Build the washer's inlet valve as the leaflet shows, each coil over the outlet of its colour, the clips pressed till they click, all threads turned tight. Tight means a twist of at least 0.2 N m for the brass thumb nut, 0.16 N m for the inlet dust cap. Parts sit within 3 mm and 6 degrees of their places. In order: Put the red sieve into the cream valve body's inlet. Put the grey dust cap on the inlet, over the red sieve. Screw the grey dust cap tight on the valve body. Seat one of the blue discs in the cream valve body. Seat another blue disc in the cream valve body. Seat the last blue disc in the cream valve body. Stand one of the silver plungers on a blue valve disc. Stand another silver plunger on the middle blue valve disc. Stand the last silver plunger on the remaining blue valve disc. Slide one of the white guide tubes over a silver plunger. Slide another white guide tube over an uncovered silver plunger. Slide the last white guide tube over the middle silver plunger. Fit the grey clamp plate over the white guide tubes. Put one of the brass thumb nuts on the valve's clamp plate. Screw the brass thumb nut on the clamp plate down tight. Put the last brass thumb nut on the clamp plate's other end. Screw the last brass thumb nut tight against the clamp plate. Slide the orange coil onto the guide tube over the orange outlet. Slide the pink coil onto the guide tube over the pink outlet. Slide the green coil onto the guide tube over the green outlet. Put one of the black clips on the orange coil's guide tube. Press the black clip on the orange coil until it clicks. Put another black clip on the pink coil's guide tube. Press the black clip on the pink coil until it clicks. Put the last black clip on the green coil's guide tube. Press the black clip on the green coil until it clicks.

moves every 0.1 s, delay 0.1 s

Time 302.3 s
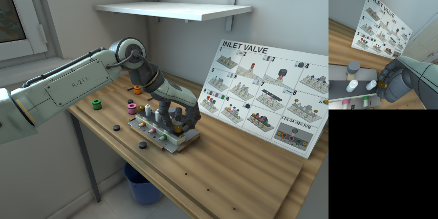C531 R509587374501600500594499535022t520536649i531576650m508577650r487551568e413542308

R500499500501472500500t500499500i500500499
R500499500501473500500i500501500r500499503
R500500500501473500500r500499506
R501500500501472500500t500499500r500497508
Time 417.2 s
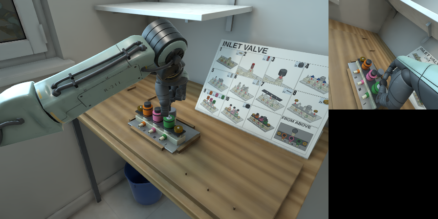C531 R503578381501600503528497596009t522536629i524574631m508554578r487550569e424540312

R500502500
hold
hold
hold
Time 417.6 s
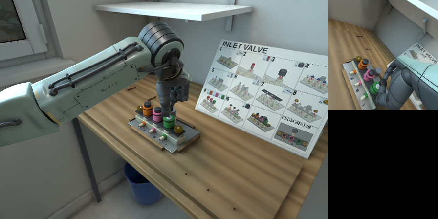C531 R504578381501600503530497595009t522536629i524574631m508554578r487550569e423540311

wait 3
R500505501
R500510501501500501500
R499509500
R500506500
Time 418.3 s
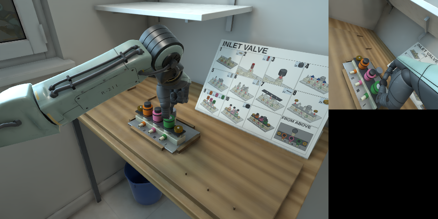C531 R503581381500600504530497595009t522536629i524574631m508554578r487550569e423540311

R500505500
R500504500
R500504500
R500505500
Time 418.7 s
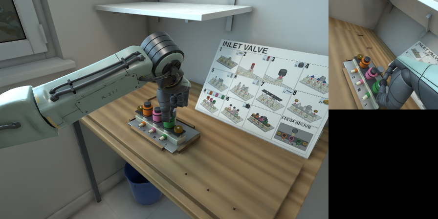C531 R503583381500600504530497595009t522536629i524574631m508554578r487550569e423540311

hold
hold
hold
hold
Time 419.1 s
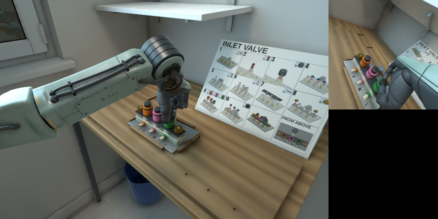C531 R503584381500600504530497595009t522536629i524574631m508554578r487550569e423540311

Rt500501500i500498499
Rt500500499i500499500
Rt500499500i500501500
hold
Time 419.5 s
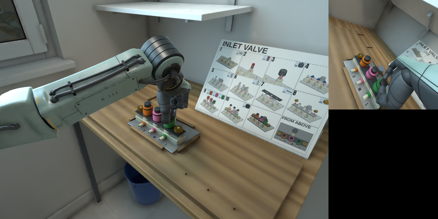C531 R503584381500600504530496595010t522535629i524575631m508554578r487550569e423540311

Rt500499500i500501500
Rt500498500i500501500
Rt500495500i499505500
Ri499504500
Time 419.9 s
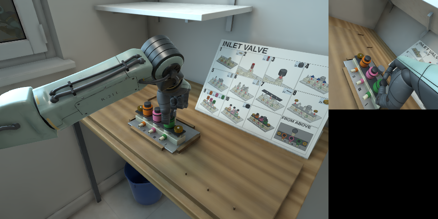C531 R503584381500600504530496595014t522532629i523577631m508554578r487550569e423540311

Rt500499500i500504500m500499505r500499504
Rm500499508r500499506
R500498500m500499508r500499507
R500495500499500500500t500501500m500500506r500499506
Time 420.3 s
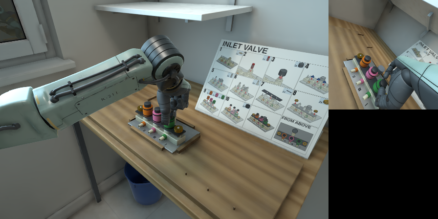C531 R503584381500600504530496595016t522531629i523581631m508552585r487549575e423540311

R500492499498500500500
R500491499497500501500t500502500i500498499m499500503r500500503
R500493500t500505500i500494500r500500501
R500497500i500495500m500500501
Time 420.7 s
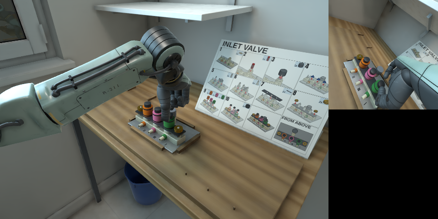C531 R503580381500600500530500596011t522534629i523578631m508552590r487549580e424540312

R500499500499500500500i501495500
R500499500i501494500
Rt500501500
Rt500502500i500495500
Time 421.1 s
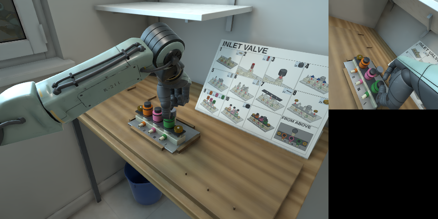C531 R503580381500600499530501596006t522537629i524572631m508552590r487548580e424540312

R500501500t500503500i500495500
Rt500504500i501495500
R500502500t500504500i501495500
R500502500t500504500i501495500
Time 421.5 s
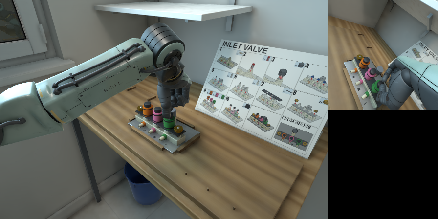C531 R504581381500600499530501596000t522541629i525565631m508552590r487548580e424540312

R500506500t500504500
R500510499t500505500
R499512499t500505500
R499514499
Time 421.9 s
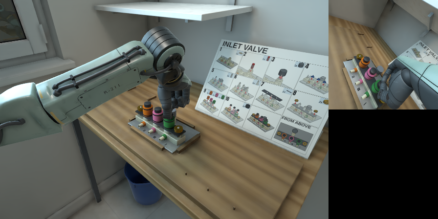C531 R504582381500600500530500595000t522545628i526562630m508552590r487548580e424540312

R499514499t500504500
hold
hold
R499504499t500496501i498509502
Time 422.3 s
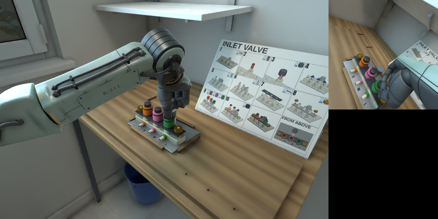C531 R504582381500600500530500595000t522547628i526563629m508552590r487548580e424540312

R498495498t500491502i497514502
R494487498t501485501i497519501
R489480498t501488500i498514500
R480474496t500490500i499508500
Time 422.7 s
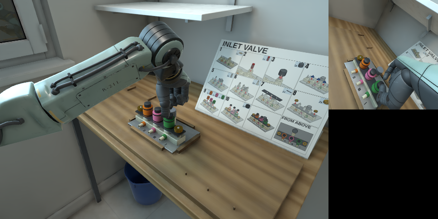C531 R500576380500600500530500595015t523533629i523583630m508552590r487548580e423540312

R473469494t499491500i499506500
R468466494t499490502i499507501
R466466494t498490507i498509507
R468470493t497490512i497510512
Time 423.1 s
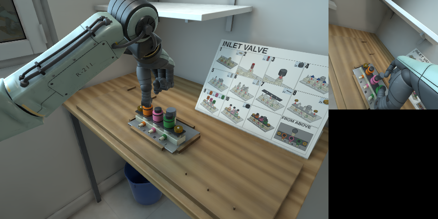C531 R488562377501600500530500595030t521522632i521591633m508552590r487548580e415542308

R472474494t498490515i498510515
R478482496t500490512i500506511
R485489497t502490507i500509506
R491496499500499501500t502491502i500510502
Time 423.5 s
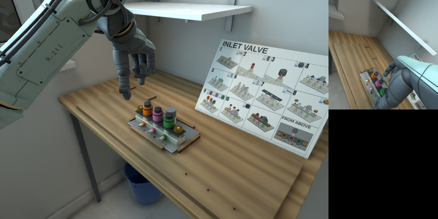C531 R478554374501600500530500595050t520508648i519603649m508552590r487548580e411542306

R496500500t500490501i500512501
Rt499489500i500511500
Rt498489500i500510499
R500500500t499489498i500509498
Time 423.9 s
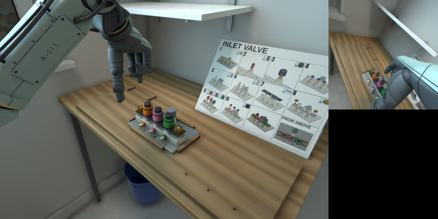C531 R477554374500600500529500596075t519492649i519621650m508552590r487548580e411542306

hold
hold
hold
hold
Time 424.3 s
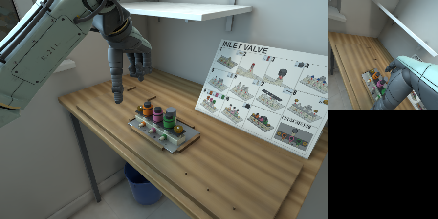C531 R477554374500600500529500596081t519488647i519625648m508552590r487548580e411542306

hold
hold
hold
hold
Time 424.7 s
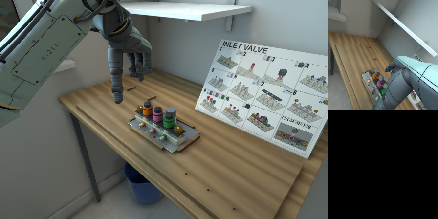C531 R477554374500600500529500596082t519487647i519625648m508552590r487548580e411542306

hold
hold
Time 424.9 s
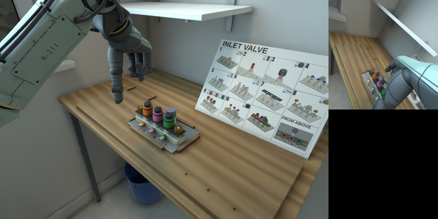C531 R477554374500600500529500596082t519487647i519625648m508552590r487548580e411542306

hold
hold
hold
hold
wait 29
done
